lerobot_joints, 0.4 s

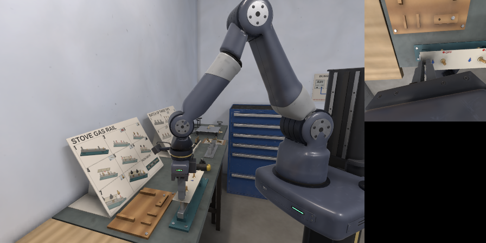R joints 14 39 101 0 39 -167, 447 -98 100, 1 0 -100, -45 -89 0, 8. Torso joints 546. Base. Camera 631 390 438, -36 -91 -20, -93 37 -2
{"j1.pos": 14.2, "j2.pos": 39.2, "j3.pos": 101.3, "j4.pos": 0.0, "j5.pos": 39.2, "j6.pos": -167.3, "grip.pos": 7, "t1.pos": 546.0, "forward.pos": 0.0, "left.pos": 0.0, "turn_left.pos": 0.0}

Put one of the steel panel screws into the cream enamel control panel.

{"j1.pos": 14.3, "j2.pos": 39.9, "j3.pos": 101.2, "j4.pos": 0.0, "j5.pos": 38.5, "j6.pos": -167.4, "grip.pos": 0, "t1.pos": 546.0, "forward.pos": 0.0, "left.pos": -0.2, "turn_left.pos": 0.0}
